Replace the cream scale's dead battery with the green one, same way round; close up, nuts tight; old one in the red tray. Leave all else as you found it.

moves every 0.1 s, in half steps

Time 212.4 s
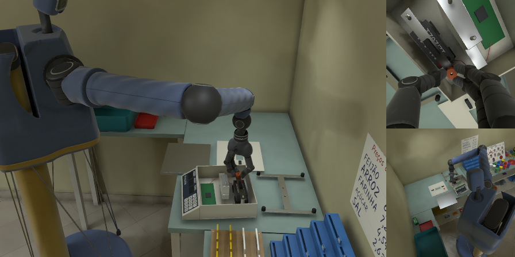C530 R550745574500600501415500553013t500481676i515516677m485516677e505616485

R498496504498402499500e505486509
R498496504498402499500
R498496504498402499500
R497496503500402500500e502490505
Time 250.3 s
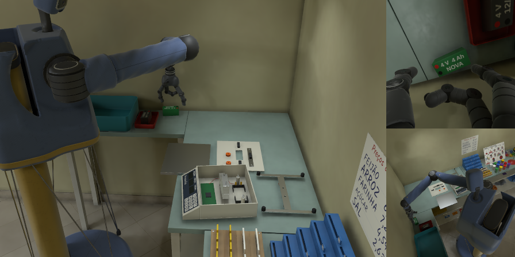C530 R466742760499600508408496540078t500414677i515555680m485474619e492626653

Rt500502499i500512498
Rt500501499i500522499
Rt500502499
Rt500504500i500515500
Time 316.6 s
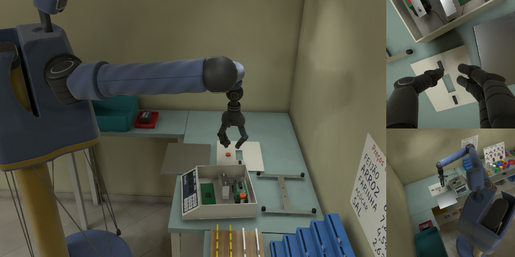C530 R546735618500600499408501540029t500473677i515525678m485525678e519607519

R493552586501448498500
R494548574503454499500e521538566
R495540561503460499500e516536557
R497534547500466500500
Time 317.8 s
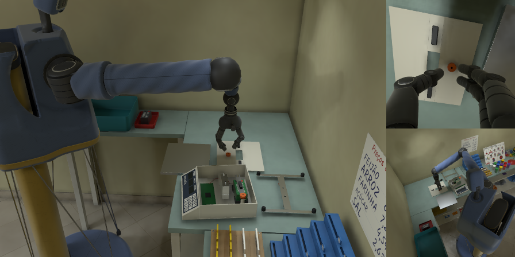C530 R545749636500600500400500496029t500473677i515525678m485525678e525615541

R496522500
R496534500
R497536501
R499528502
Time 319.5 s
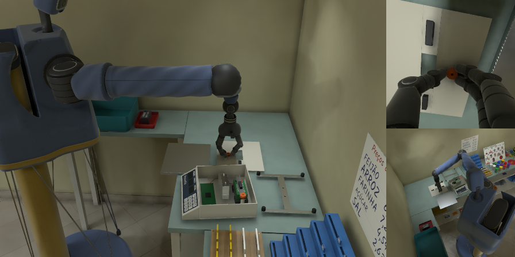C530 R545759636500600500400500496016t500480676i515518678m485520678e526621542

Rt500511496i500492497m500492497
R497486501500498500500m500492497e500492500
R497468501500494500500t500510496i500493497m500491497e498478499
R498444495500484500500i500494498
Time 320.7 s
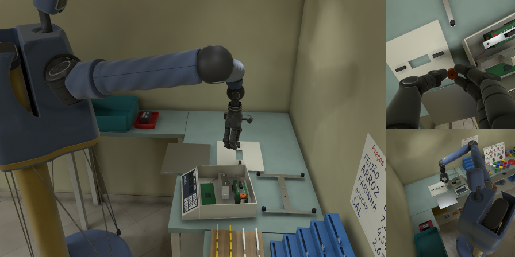C530 R547728605500600500460500408013t500483676i515516677m485519677e515596514

R501476418497416501500e468482434
R502486416498416499500e468492434
R501494418498418499500e470506434
R501496422498420499500e470528428
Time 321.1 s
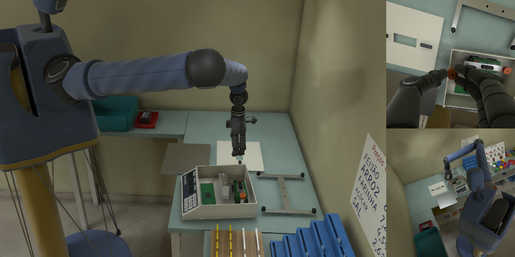C530 R548725587500600500520500402013t500483676i515516677m485519677e508594498

R501500428498426499500e474552430
R500506439497436501500e479550443
R500516454497448501500e487532466
R499526478498466499500e495514487
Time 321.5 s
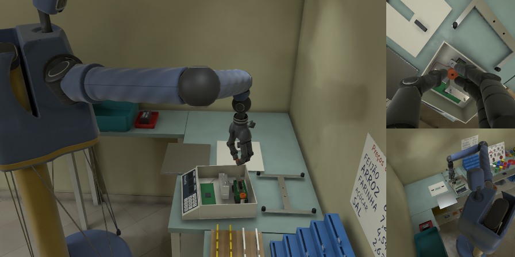C530 R549728576500600500559500420013t500483676i515516677m485519677e503602486

R497526492498480499500e503514499
R497514501e504508502
hold
hold
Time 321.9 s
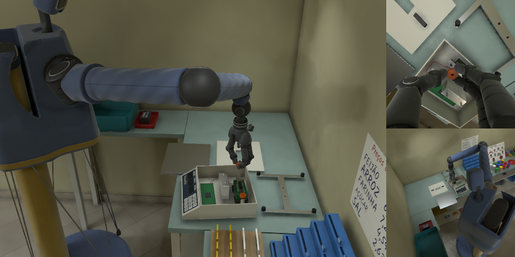C530 R549732575500600500564500423013t500483676i515516677m485519677e504603486

hold
R497514501
R498530504
R498538504e508536501
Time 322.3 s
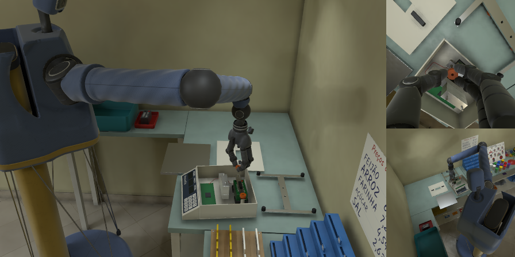C530 R549736576500600499564500423013t500483676i515516677m485519677e505605487

R499536502e505546493
R497530501
R497518501503500499500
R497508501
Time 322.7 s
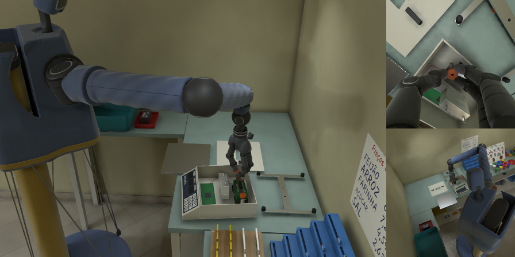C530 R549742576500600500564500423013t500483676i515516677m485519677e506611487

R496500500
hold
hold
R497500501
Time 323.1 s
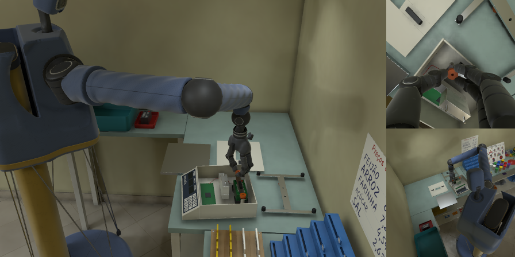C530 R549742576500600500564500423013t500483676i515516677m485519677e505611487

R497502503
R497504503
R497504501
R497504501
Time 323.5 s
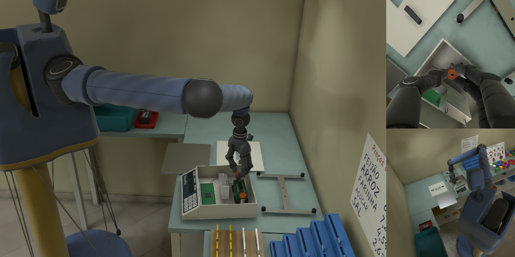C530 R549744576500600500564500423013t500483676i515516677m485519677e506612487

R497502501
R497502501
R497502501
hold
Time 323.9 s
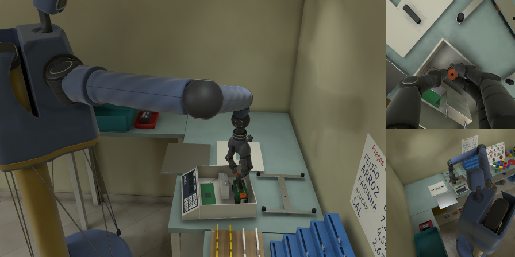C530 R549745576500600500564500423013t500482676i515516677m485519677e506613487

R497498501
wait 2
R501496498500540500500
R502496496500582500500t500508497i500495499
R502496496500602500500e498516495
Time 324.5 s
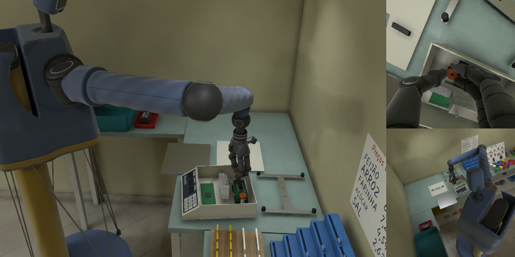C530 R549745576500600500531500405013t500481676i515516677m485518677e506614487

R500496496500602500500t500510496m500491497
R499496497500602500500e499510497
R498496499500602500500
R498496499500602500500
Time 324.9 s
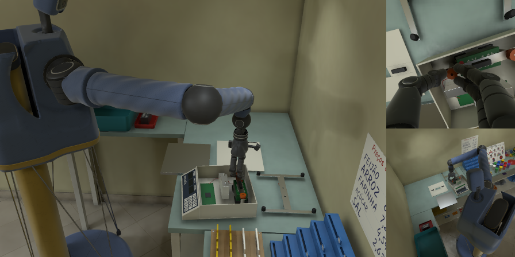C530 R550745575500600500458500409013t500481676i515515677m485518677e505616486

R498496499500600500500
R498496499500600500500e501512498
R498496499500600500500
R498496499500600500500
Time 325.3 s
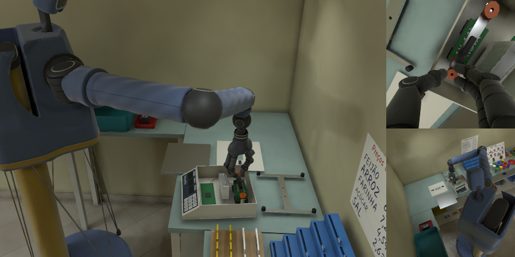C530 R550745575500600500408500461013t500481676i515516677m485518677e505619485

R496496498502600501500e496514494
R496496498502598501500
R496496498500598500500
R497496501500596500500e501508498
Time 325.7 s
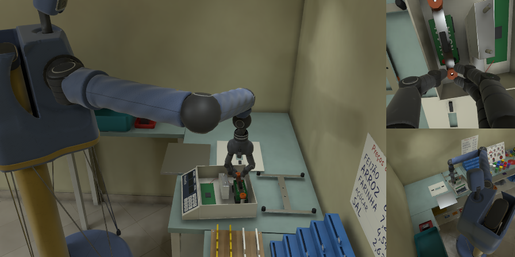C530 R550745574500600500405500532013t500482676i515516678m485518677e505622484

R497496501500596500500
R497496501500596500500
R497496501500596500500
R497496501500596500500e498508495
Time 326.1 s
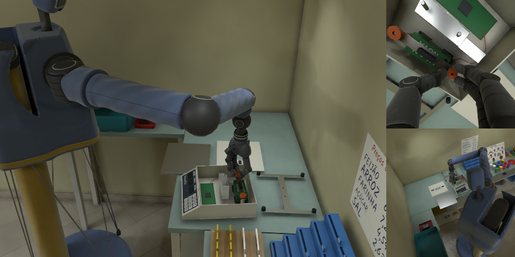C530 R550745574500600500448500586013t500482676i515516678m485518677e504624483

R497496501501596498500
R497496501501596498500
R499496502502596501500e498510495
R499496502502598501500
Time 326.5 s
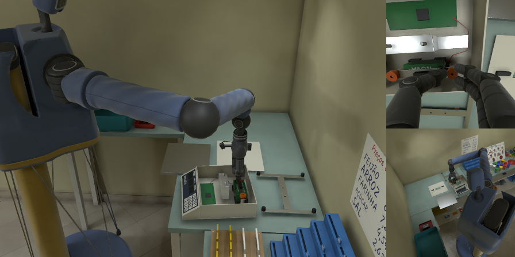C530 R549745574500600500517500599013t500482676i515516678m485518677e504626482

R499496502500598500500
R499496502501584498500
R501496503501550498500e498500499
hold
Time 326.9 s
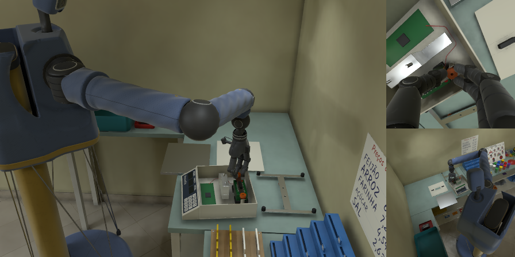C530 R549745575500600500561500579013t500481676i515516678m485517677e504627482

hold
hold
R502496501500498500500t500507498i500497499m500495499
R501496503500496500500t500502500i500499500m500499500
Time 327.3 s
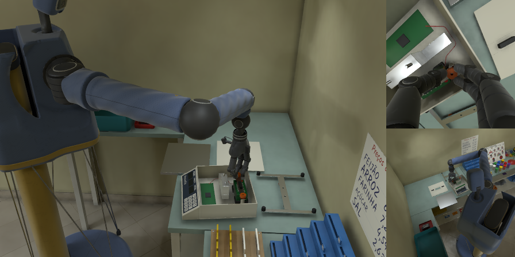C530 R549745575500600500561500579013t500481676i515516678m485517677e504627482

R499492502500492500500t500499500i500501500m500501500
R500490500501484498500t500498500i500503500m500503500
R500492500501454498500t500497499i500504500m500504500
R500494500498422499500m500503500
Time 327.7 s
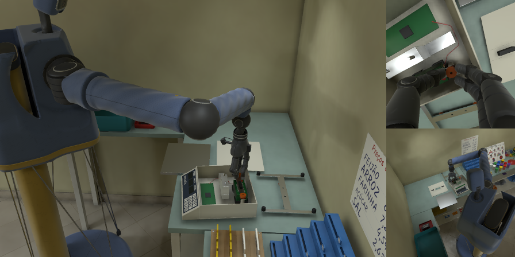C530 R549744575500600500540500592019t500478676i515519678m485521678e504626482

R497496501498406499500m500501500e503490503
R497496501498404499500t500499500i500503500m500501500
R497496501500404500500
R499498502500404500500t500499500
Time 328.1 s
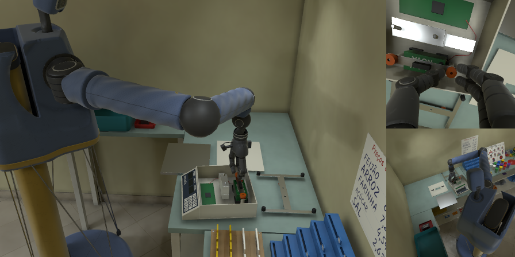C530 R550744575500600500471500596022t500477676i515522678m485522678e504624483

R499496502500404500500m500501500e502494505
R499496502498404499500
R499496502499404497500e502492505
R499496502498402499500
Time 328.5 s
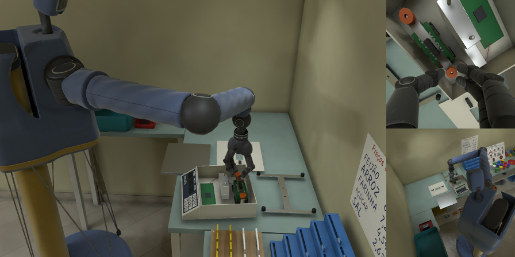C530 R550744575500600500416500554024t500476676i515522678m485523678e504623483

R499498502500402500500e504490506
R498498504500400500500
R497496503500398500500
R495498502498400499500e502496505
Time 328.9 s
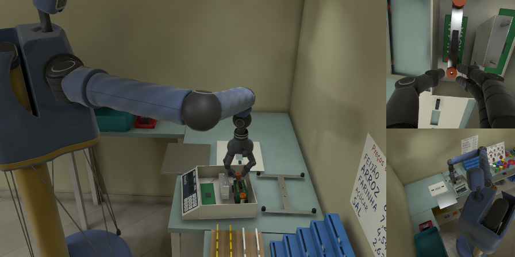C530 R550744575500600500401500483024t500476676i515522678m485523678e505621484

R497496503499400497500
R497496503501400498500e502488505
R497494501500400500500
R497496501500400500500
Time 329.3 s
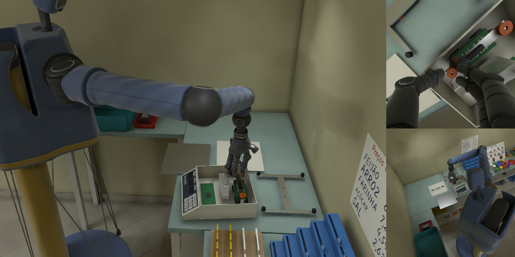C530 R550744575500600500438500421024t500476676i515522678m485523678e505617485

R495500502498400499500
R497496503498400499500e502488505
R497494503500400500500
R496496500500400500500
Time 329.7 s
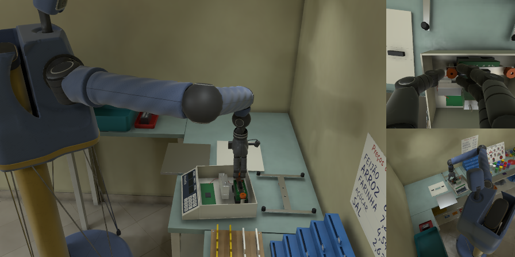C530 R550744576500600500507500400024t500476676i515522678m485523678e506615486

R496498498500400500500e501490503
R496502500498400499500
R497500501499418497500
R496500500500458500500
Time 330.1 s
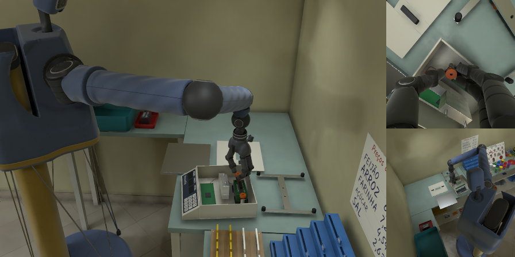C530 R549745575500600500565500424024t500476676i515522678m485523678e506613487

R498496499500488500500
R497496501
hold
hold
R497498501500502500500t500502500i500497500m500498500
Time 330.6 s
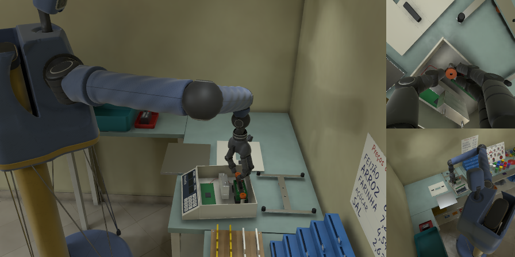C530 R549745575500600500566500425024t500476676i515522678m485523678e506613487

R497498501500504500500t500504500i500495500m500496500
R497496501500508500500
R498496499500510500500t500499500i500497500m500496500
R498496499500512500500t500502499i500499499m500499499e501498503
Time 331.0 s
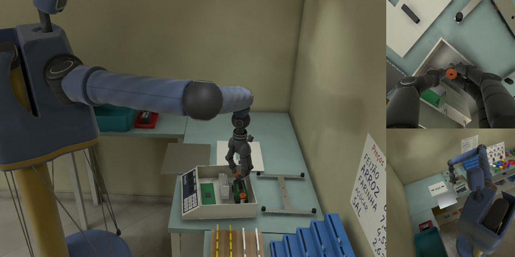C530 R549745575500600500562500422018t500478676i515518678m485519678e506614487

R497496501500514500500t500507497i500496498m500497498
R499496502500520500500t500512496i500494498m500494498
R497498501500530500500i500494498m500494498
R497496501500556500500i500494498m500493498
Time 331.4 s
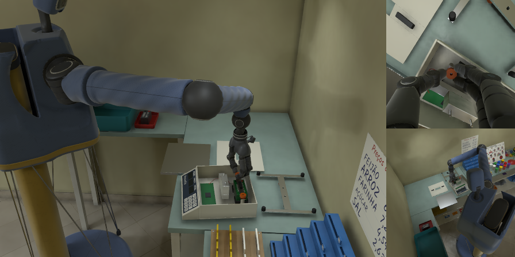C530 R549745575500600500550500413015t500480676i515517677m485518677e506614487

R500496500500582500500t500510497
R500498500500594500500i500494498m500493498e501512498
R500498500501596498500
R500498500500598500500
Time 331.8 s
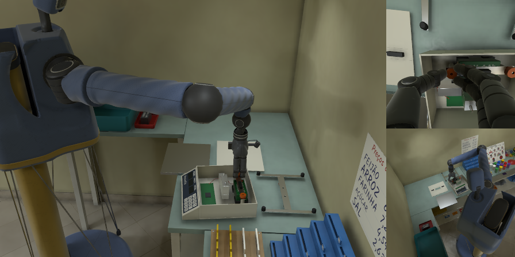C530 R550745575500600500487500401013t500481676i515516677m485517677e506616486

R498498499500598500500e499512497
R498498499500596500500
R498498499500596500500
R498498499500598500500
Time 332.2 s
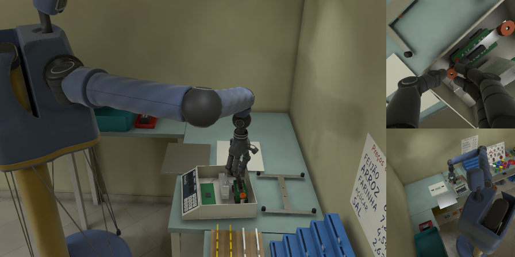C530 R550745575500600500426500433013t500481676i515516677m485517677e505619485

R498498499500598500500e501512498
R498498499500596500500
R498498499500596500500
R498498499500598500500i500494498m500492497e498512495
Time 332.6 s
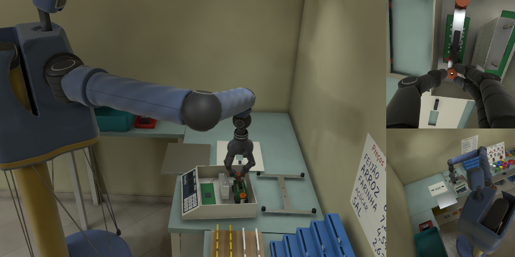C530 R550745575500600500400500498013t500482675i515516677m485517677e505621484

R497498501500598500500
R497496501500596500500
R497496501500596500500e497512492
R496498500500596500500
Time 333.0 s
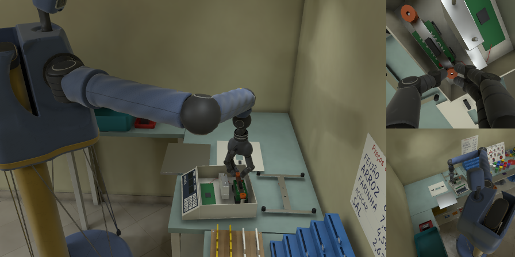C530 R550745574500600500423500564012t500482675i515516677m485517677e505623483

R497496501500598500500e498510495
R497496501501598498500
R497496503501598498500e498508495
R497496503502596501500
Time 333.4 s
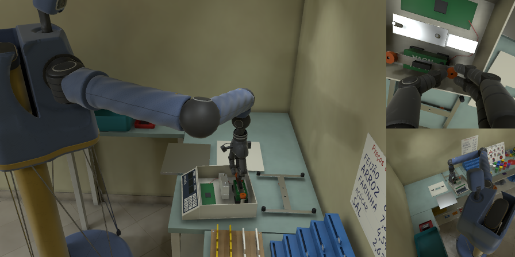C530 R549745574500600500485500599012t500482675i515516677m485517677e504625482

R497498503502598501500
R497498501500598500500e499510497
R497498501500590500500
R499498502500558500500
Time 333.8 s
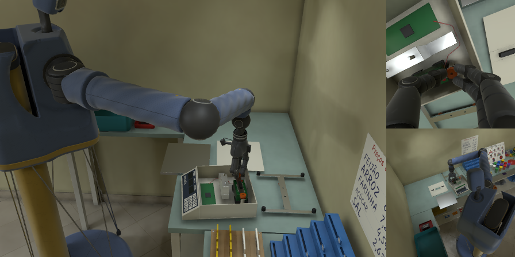C530 R549745574500600500552500586012t500482676i515516677m485516676e504627482

R499498502
hold
hold
Rt500504498i500497499m500497499
R499496502501496498500t500499500i500499500m500499500
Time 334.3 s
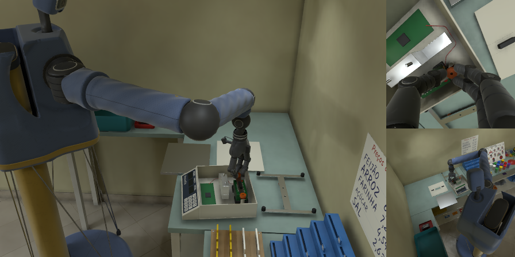C530 R549745575500600500560500580013t500481676i515516677m485516676e504627482

R499494502501492498500t500499500i500502500m500502500
R497492501500484500500t500498500i500503500m500503500
R497492501500454500500t500498500i500503500m500503500
R499494502498422499500e503492503
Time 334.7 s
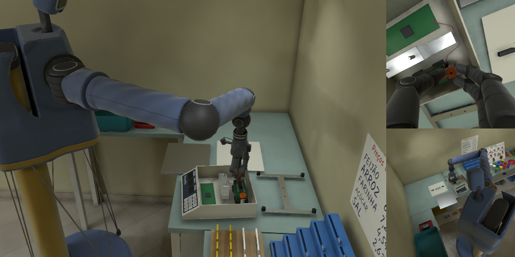C530 R549744575500600500539500592018t500478676i515519677m485519677e504627482

R500496500498406499500
R499496502500404500500i500502500m500502500e501492503
R497498501500404500500t500499500i500503500m500503501
R497496501498404499500m500503501e502492501
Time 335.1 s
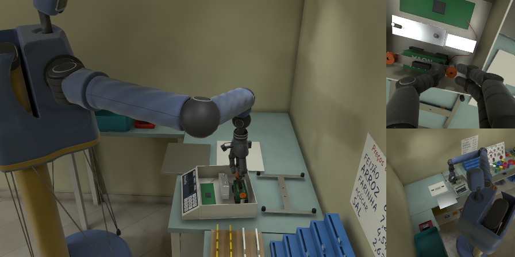C530 R550744575500600500469500595022t500477676i515521677m485521677e504625482

R499496502498404499500
R499496502500404500500t500499501i500501501e502492505
R497498501500404500500m500501501
R499496502498404499500e503492503
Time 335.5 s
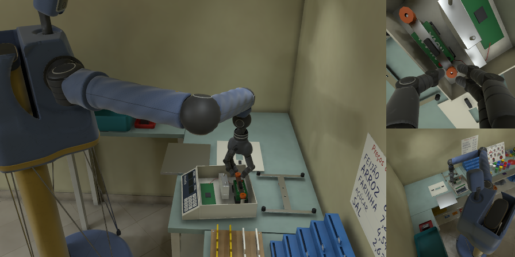C530 R550744575500600500415500552024t500476677i515523678m485523678e504623483

R498496504498402499500
R498498504500400500500
R497498503500400500500e501492503
R497496501501400498500
